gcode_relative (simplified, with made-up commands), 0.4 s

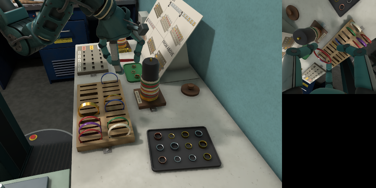R 528 -179 1009, 14 3 -99, -93 -35 -14, 65, tips 0 -44 153, 29 17 151, -39 22 152. Base. Camera 536 -700 1325, 7 76 -64, 100 -8 1

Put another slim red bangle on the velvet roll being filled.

G91 G1 X60.4 Y18.8 Z-7.9 A21.5 B0.9 C-3.1 S49.7
